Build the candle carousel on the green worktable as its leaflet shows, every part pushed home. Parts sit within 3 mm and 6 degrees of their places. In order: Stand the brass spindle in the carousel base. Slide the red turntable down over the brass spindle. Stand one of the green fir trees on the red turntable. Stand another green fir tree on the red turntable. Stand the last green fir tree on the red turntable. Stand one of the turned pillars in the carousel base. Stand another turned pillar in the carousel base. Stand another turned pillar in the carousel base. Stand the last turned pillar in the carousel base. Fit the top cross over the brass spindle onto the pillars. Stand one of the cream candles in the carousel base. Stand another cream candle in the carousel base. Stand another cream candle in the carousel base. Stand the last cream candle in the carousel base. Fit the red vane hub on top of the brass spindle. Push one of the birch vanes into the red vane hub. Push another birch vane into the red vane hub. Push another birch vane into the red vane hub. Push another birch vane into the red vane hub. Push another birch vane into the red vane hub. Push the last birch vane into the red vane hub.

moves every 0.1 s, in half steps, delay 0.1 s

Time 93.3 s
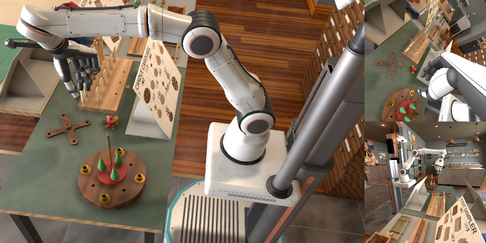C548 R429689452518595476517521596033t521539677i533594678m508594678r486557593l469556585e521620434

R472500609497480502500
R472500609495480503500
R475502609495480503500
R476502611495478506500
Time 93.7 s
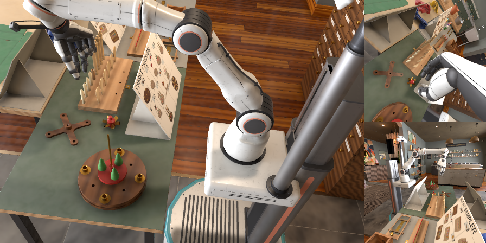C548 R423689476522594475501526597033t521539677i533594678m508594678r486557593l469556585e516624443

R476504611496478508500
R479504611496478508500
R480508610496478508500
R484510612494478509500
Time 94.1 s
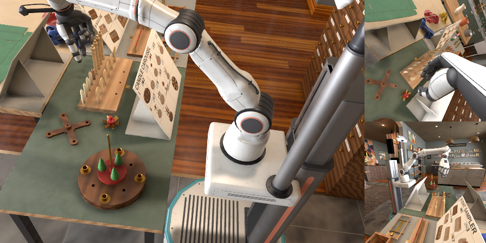C548 R418690500524594474484530594033t521539677i533594678m508594678r486557593l469556585e511631453

R489512611495476511500
R493514611497472512500
R495516610498470514500
R499520609499470516500
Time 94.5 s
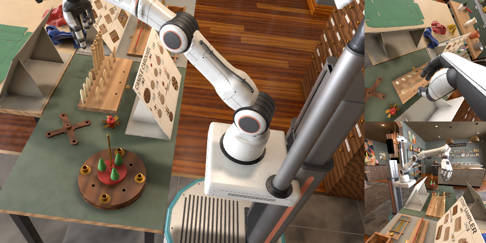C548 R416693523524594475463533587033t521539677i533594678m508594678r486557593l469556585e508640466

R502522609499468516500
R506520604500468517500
R505522600504468519500
R508520597507468520500
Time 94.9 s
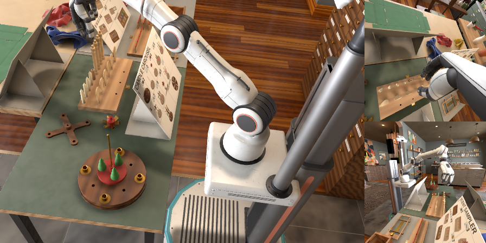C548 R417698547521596480440529574033t521539677i533594678m508594678r486557593l469556585e509650479

R510522596508468521500
R510524596511470522500
R511524595513472522500
R513528591513476522500
